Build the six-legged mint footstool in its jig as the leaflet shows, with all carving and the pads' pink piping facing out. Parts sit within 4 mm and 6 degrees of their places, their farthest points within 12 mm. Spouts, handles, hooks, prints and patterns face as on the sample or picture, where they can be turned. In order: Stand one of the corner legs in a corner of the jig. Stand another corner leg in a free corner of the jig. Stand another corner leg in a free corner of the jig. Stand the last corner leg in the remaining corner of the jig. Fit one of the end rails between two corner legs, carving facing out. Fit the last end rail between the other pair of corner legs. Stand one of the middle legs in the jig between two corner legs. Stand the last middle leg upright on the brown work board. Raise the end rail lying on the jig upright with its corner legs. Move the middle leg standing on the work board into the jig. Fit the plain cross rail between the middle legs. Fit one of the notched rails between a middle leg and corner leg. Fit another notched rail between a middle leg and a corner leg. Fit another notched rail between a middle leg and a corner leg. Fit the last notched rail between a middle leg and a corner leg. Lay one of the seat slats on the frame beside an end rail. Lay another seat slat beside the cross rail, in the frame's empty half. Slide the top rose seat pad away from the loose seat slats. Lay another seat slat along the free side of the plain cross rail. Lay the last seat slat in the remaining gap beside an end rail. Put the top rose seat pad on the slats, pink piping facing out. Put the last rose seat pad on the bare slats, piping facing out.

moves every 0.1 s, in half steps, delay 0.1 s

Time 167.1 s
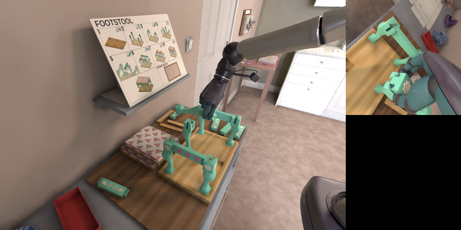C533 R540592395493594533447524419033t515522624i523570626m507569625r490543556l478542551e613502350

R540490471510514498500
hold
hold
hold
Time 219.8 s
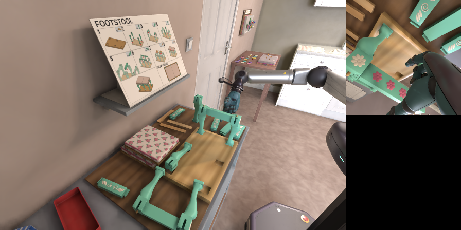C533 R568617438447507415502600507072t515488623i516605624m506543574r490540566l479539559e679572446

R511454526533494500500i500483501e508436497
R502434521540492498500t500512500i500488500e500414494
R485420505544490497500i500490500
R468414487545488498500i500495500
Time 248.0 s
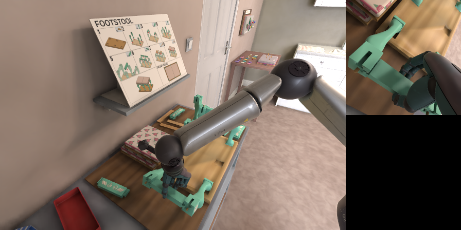C533 R498637338479593470548537579033t516522624i523570625m506569626r490543556l478542551e574538350

R513478512485496511500
R519468520475494515500
R522462523470494518500
R524462524467496521500
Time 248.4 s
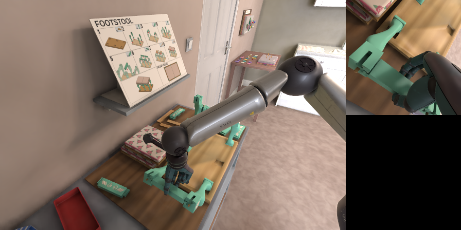C533 R500634340474588461545547576033t516521624i523570625m506569626r490543556l478542551e580538354

R524462527466498523500
R524464527467498524500t499524494
R525466529467498524500
R525470529467498524500
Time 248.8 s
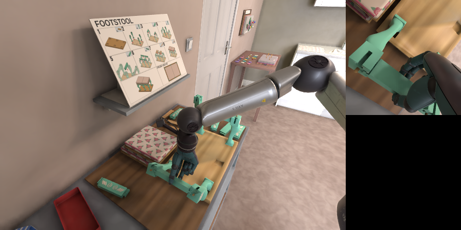C533 R503627344464575444536566566033t516521624i523570625m506569626r490543556l478542551e594539361

R524472530466500523500
R524476530466500523500
R521478530468500523500
R521482527473500521500
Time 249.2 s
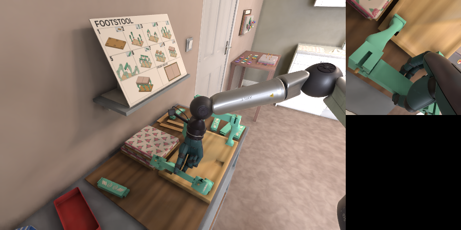C533 R507622349456557431527582551033t515521624i523570625m506569626r490543556l478542551e608546368

R518486522477500517500
R510492512485500511500
hold
R503496500497498503500
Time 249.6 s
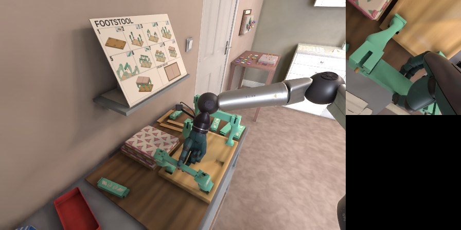C533 R509620352452545425520589540033t515522624i523570625m506569626r490543556l478542551e617554371

hold
hold
hold
R504496504493498505500
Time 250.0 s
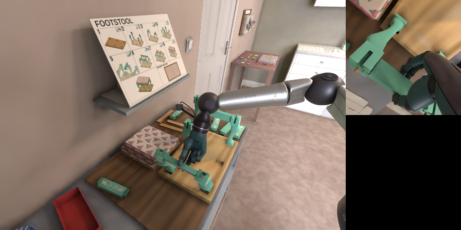C533 R509620353452543424519590539033t515522624i523570625m506569626r490543556l478542551e617554371

R509494511488498508500
R515492516484496512500t498524493m501488495
R515492519482496514500
R515494516484496512500
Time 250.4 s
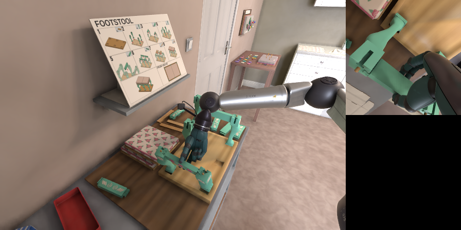C533 R510619354451536420514593533033t515522624i523570625m507569626r490543556l478542551e620558371

R512494514485498511500
R510494512486498509500
R510496512488500510500
R510496512488500510500
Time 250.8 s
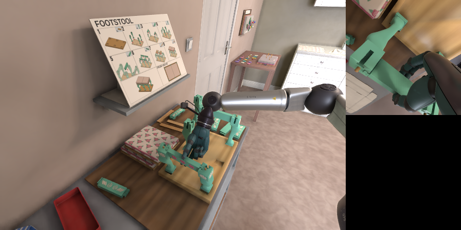C533 R512617357450525417509597524033t515522624i523570625m507569626r490543556l478542551e623564372

R509496511489500509500
R507496507489498509500
R506498503490500508500
R503500500490500508500
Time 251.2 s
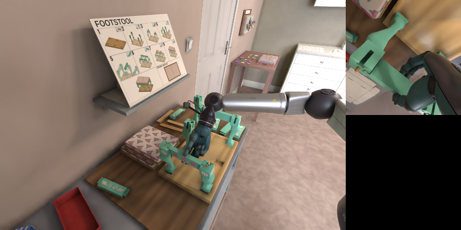C533 R513617359449517416504598517033t515522624i523570625m507569626r490543556l478542551e625569372

R501500499493500507500
R501500499493500507500
R501500499492500506500
hold
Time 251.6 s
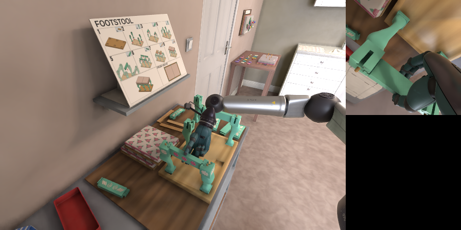C533 R513617359448511415501599513033t515521624i523569625m507569625r490543556l478542551e626572372

R501498499496498504500t499524493m499489496
hold
hold
hold
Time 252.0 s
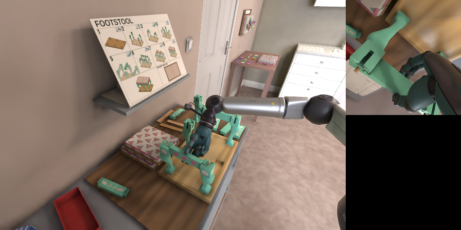C533 R514617360449508415499599510033t515521624i523569625m507569625r490543556l478542551e626574372

R501498496
hold
R501498499499498501500
R503496503493496505500
R506496508492494506500
R509496511492496506500
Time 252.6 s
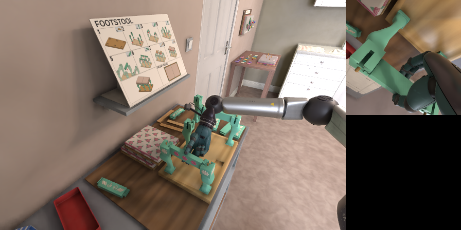C533 R514617360449507414499600509033t515521624i523569625m507569625r490543556l478542551e626575372

R510498512492498506500
R512500514493498505500
R512500514493498505500
R512500514
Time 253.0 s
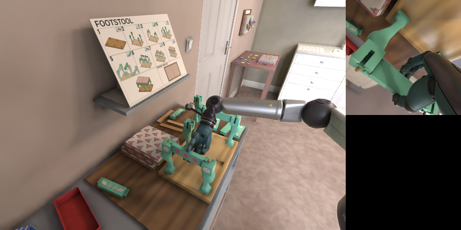C533 R515616362451501413496600504033t515521624i523569625m507569625r490543556l478542551e626578372

R510500512496500504500
R510500512
R509500508497500503500
hold
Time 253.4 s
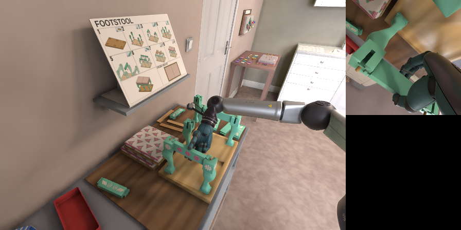C533 R517617365451498413494600501033t515521624i523569625m507569625r490543556l478542551e627579372

R503498500
hold
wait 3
R500498494
hold
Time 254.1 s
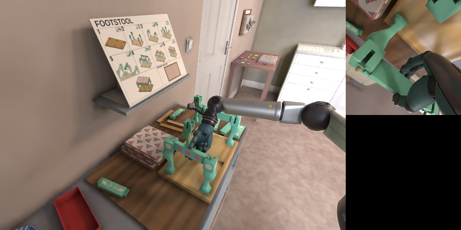C533 R517617366451497413493600500033t515522624i523570625m507569625r490543556l478542551e627580372

Rt501524493i500489497
hold
hold
R501498499501498499500
R501498501503494497500
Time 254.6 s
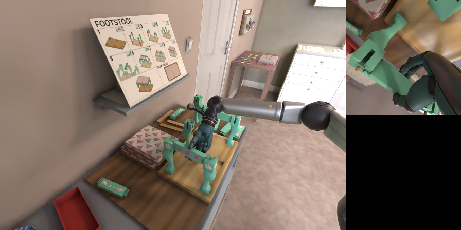C533 R517617365451497413494600500033t515522624i524570625m507569625r490543556l478542551e627580372

R501498501504492496500
R501500501504492496500
R501500501503496497500
R500500497501500499500
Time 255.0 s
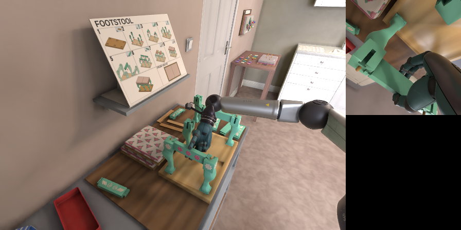C533 R518617366455500411496600502033t515522624i524570625m507570626r490543556l478542551e624579372

R500500494500504500500
R500500494500506500500
R500500494
hold
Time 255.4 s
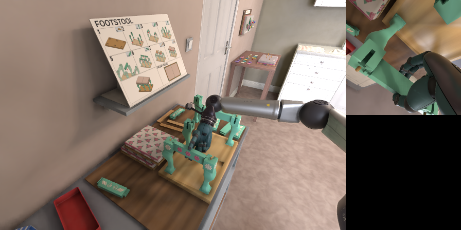C533 R517617366453500412497600502033t515522624i524570625m507570626r490543556l478542551e625579372

Rt502524494
hold
hold
R501500499500500500500
R503504497499500499500
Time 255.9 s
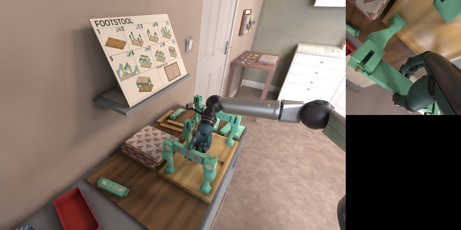C533 R517618365452500412497600502033t515522624i524570625m507570626r490543556l478542551e625579372

R501508496
R500510497500500497500
R500508497500500497500
hold
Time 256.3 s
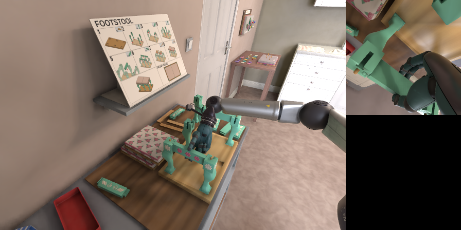C533 R517618365452500412498600501033t515521625i524569625m507568625r490543556l478542551e625579372

hold
R501500499500500500500t502520496i499493499m499493498
R501496499t501507499i500498500m500498500
R501494499t500499500i500501500m500501500
Rt500497500i500503500m500503500
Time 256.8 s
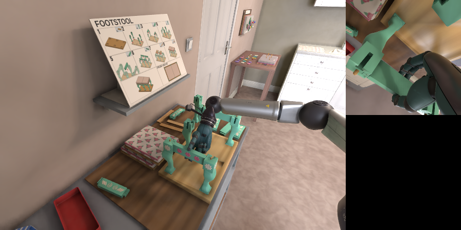C533 R517618365452499412498600500034t515520625i524569625m507569625r490543556l478542551e625579372

Rt500495500i500505500m500505500
Rt500488499i500514500m500515499r500498504l500498504
Rt500491500r500499503l500499503
Rt500495500i500508500m499509500r500498507l501498506
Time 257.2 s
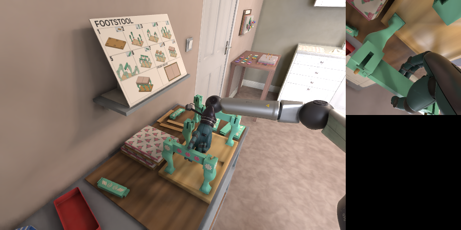C533 R517618365452499412498600500042t515516625i524573625m507573626r490543556l478542551e625579372

Rm499502500r500499504
Rt500501500r500500504l500500503
Rm500499500r500500502l500500502
Rr500500502l500500502
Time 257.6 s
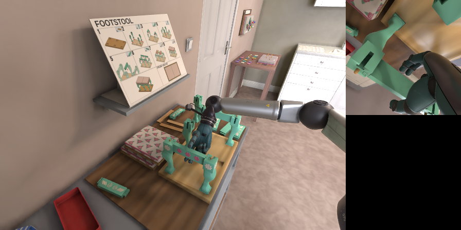C533 R517618365452499412498600501060t515509625i524584625m506584625r490541563l478540557e625579372

hold
Rr500500502
Rr500499501
Rr500499501
R509498508
R518498528
R526492540
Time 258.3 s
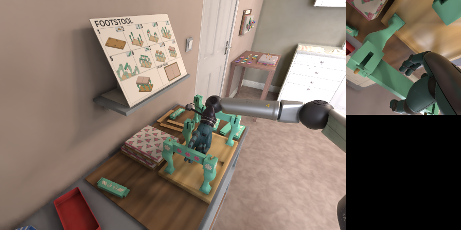C533 R517618366452499412498600501059t515510625i524584625m506584625r490540566l478539559e625579372

R526480543
R520464532
R512448516
R506440505
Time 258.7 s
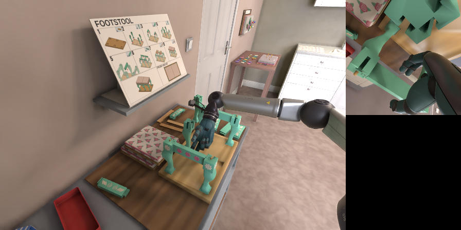C533 R521615373452499412498600500059t515510625i524584625m506584625r490540566l478539559e625578372

R503436500
R501436499
R501434496
R501436496
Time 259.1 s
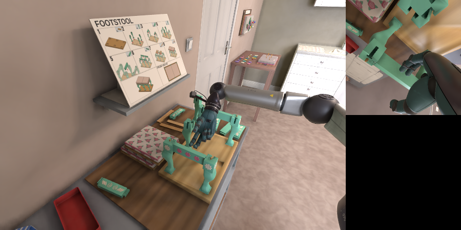C533 R522605374452500412498600501059t515510625i524584625m506584625r490540566l478539559e626573372

R501434496
R500446497
R500466497
hold
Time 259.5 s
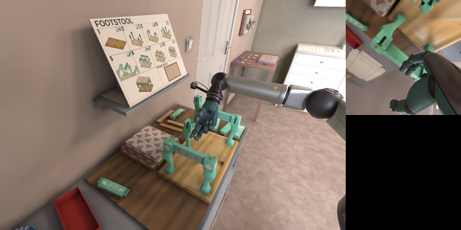C533 R522595374452500412498600501059t515510625i524584625m506584625r490540566l478539559e626567372

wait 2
R503498497
Ri499500500
Rt500498500i499503500m499495499
Rt500491501i496511501m499479489
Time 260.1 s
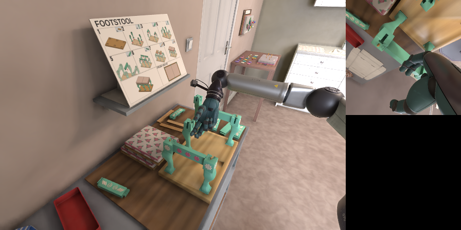C533 R522593374452499412498600500059t515510625i524584625m506583625r490540566l478539559e626567372

Rt500484500i494515500m499466472
Rt500481498i494518498m500467458
Ri495512498m501483464
Rm501494477
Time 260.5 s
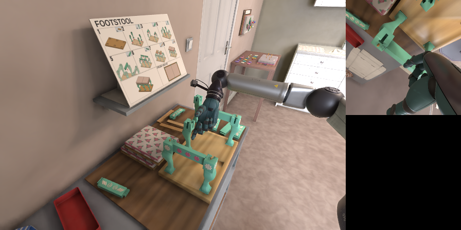C533 R522593374452499412498600500065t515495625i518599626m505550598r490540566l478539559e626567372

hold
Rm500499496
hold
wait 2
B499497500
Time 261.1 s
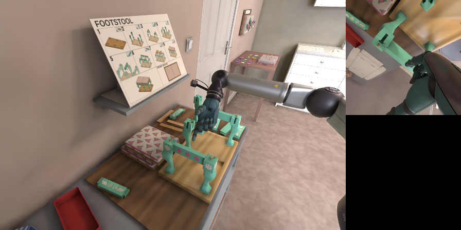C533 R522593374452499412498600500071t515488623i516604624m506544575r490540566l478539559e626567372

B497487500
B495473500
B492459500
B489449500
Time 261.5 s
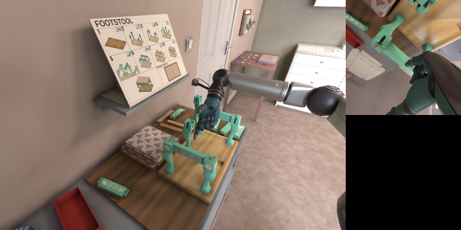C533 R523593376452500412498600501071t515488623i516604624m506544575r490540566l478539559e629567377

B488444500
B488445500
B490449500
B491457500
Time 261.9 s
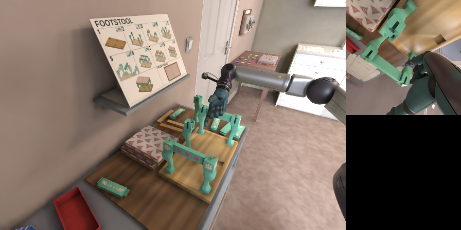C533 R537593396452499412498600500071t515488623i516604624m506544575r490540566l478539559e643567397

B494469500
B497484500
hold
hold
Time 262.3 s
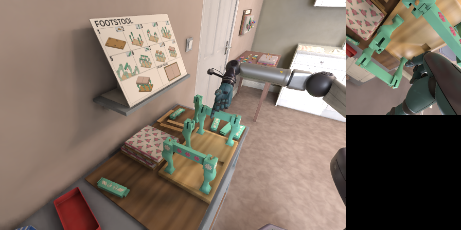C533 R547593411452499412498600500071t515488623i516604624m506544575r490540566l478539559e651567410

hold
hold
hold
hold
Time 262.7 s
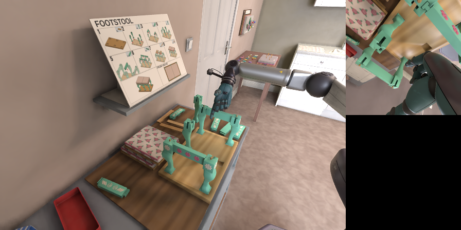C533 R546593410452500412498600501071t515488623i516604624m506544575r490540566l478539559e650567409

hold
hold
hold
hold
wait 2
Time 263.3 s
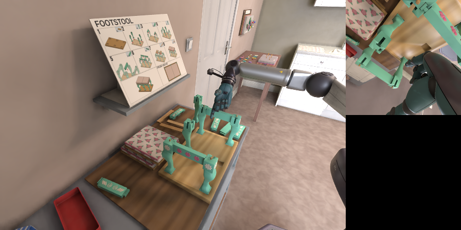C533 R546593411452499412498600500071t515488623i516604624m506544575r490540566l478539559e650567409

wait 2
R511486521510498495500t500517501i499488501
R519476544518498489500
R526470564526498483500t500515501i500487501
R528472567532500477500t500512500i500489500
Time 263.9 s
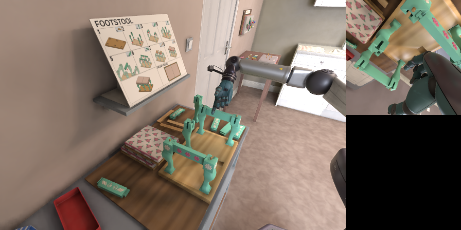C533 R548591415453507412501600507051t515503624i515593626m506544575r490540566l478539559e649564409

R530478562537504474500t500508500i500489500
R529482554540506474500t500503500i500501500
R529488545541508476500t500509500i500496500m500500499r500500499
R526494540542508478500t500502500r499500500
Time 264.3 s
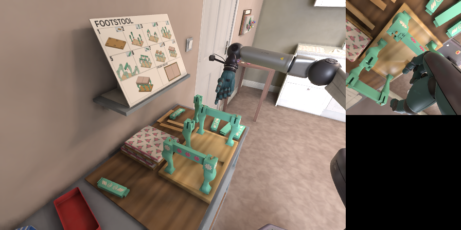C533 R552589425454528416514596525038t515511624i515584626m506544575r490540566l478539559e646553408

R524498536543508483500t500507499i500490499r500500499
R523502532545508484500t501514498i501482498m500500497r500500497l501500498
R521504527546508488500t500497500i500501500m500500501r500500501l501500501
R520506526548506489500
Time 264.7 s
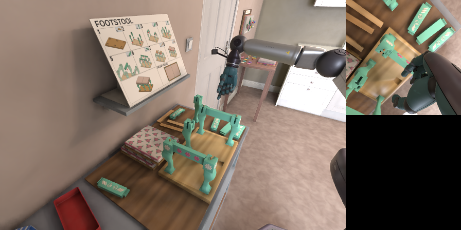C533 R556590434455556430527583549021t516522623i516572625m506544572r490540564l479539558e648544406

R518506525548506492500m500500502r500500502
R516508520548504495500
R515510519548504498500t500499500
R514512518547502499500
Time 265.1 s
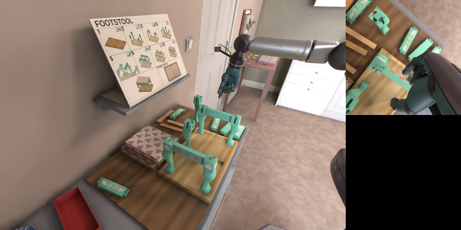C533 R559592438456573448531567567035t515513624i515581626m506544574r490540566l479539560e653537403

R512514516547500502500
R509516517547498505500
R508516518548498506500
R508516518547496508500
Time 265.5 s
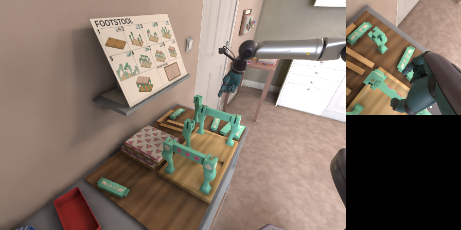C533 R561595443455584470531547583035t515513624i515581626m506544574r490540566l479539560e659531399

R505516518546492509500
R504516520544490511500
R501516520544486511500
R498516520543484512500
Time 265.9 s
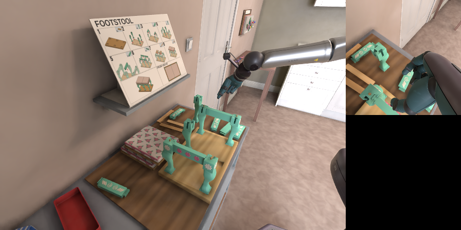C533 R561599448450586494525521594035t515513624i515581626m506544574r490540566l479539560e663526396

R497516521540482512500
R494516524537478512500
R491516527535474513500
R489516530533472511500
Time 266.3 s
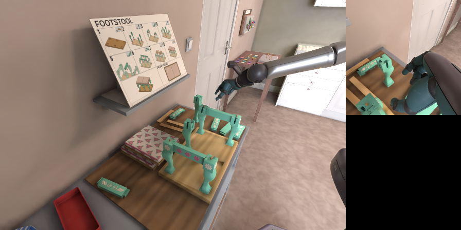C533 R560601453444582507513500599035t515513624i515581626m506544574r490540566l479539560e665527396

R486514533531468507500
R482512538529464504500
R478510539526460502500
R478510542524458498500
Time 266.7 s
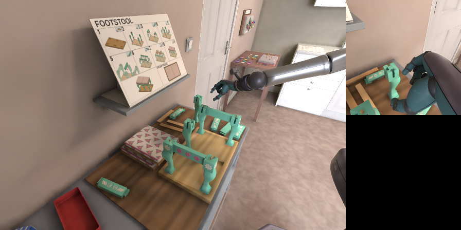C533 R557604459438578510494483598035t515513624i515581626m506544574r490540566l479539560e668534399

R475508542520458493500
R474506541515460489500
R473502538511464485500
R476500535509466484500
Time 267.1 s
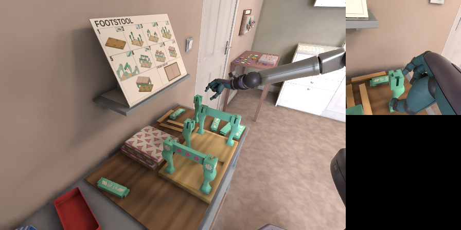C533 R552606467440580503469474591035t515513624i515581626m506544574r490540566l479539560e664536401

R477496534506470484500
R480494531505472483500
R477494531503472479500
R476494529502470472500
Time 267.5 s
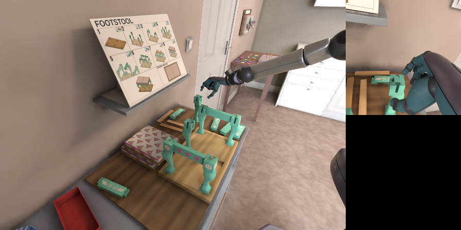C533 R548607472449586496451475583035t515513624i515581626m506544574r490540566l479539560e645526398

R474498531501470466500
R474500528501470463500
R477504525500472462500
R478506521500476462500
